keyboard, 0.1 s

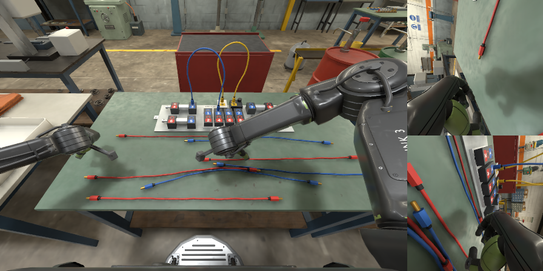R 165 474 334, 65 76 -9, 0 11 99, 13, tips 17 27 106, 17 66 108, 7 44 75, -10 40 66, -21 39 59. L -455 474 339, -65 76 -7, -1 -10 -99, 13, tips 17 -27 106, 17 -66 108, 6 -43 74, -10 -40 66, -21 -39 60. Base. Head 0 49. Camera 527, 0 75 66, 100 0 0

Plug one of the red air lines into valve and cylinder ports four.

L> w1 B -2 -1 0.0
